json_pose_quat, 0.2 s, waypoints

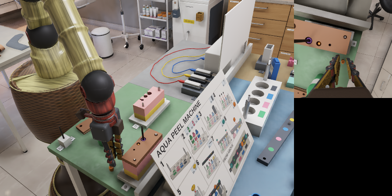R 472 -400 954, 0 1 -100, -9 -100 -1, 20. Base. Camera 743 -864 1569, -24 77 -60, 97 24 -7
{"arm": {"position": [0.472, -0.400, 0.954], "rotation": [0.003, -0.999, 0.044, 0.000], "gripper": 0.020}, "base": [0.000, 0.000, 0.000]}

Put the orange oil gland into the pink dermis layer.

{"arm": {"position": [0.471, -0.398, 0.954], "rotation": [0.000, -0.999, 0.045, 0.000]}}
